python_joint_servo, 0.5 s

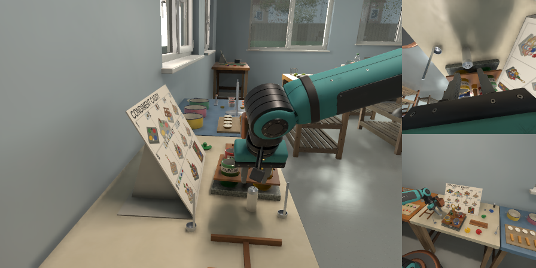R joints -6 -15 124 -32 71 96, 504 -65 92, 8 -49 -87, 98 18 -1, 38. Camera 503 576 408, 20 -93 -31, -98 -21 1
arm.servo_j([-0.106, -0.256, 2.165, -0.553, 1.245, 1.677])
arm.gripper.move(0.038)

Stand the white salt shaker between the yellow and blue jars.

arm.servo_j([-0.105, -0.251, 2.183, -0.557, 1.226, 1.689])
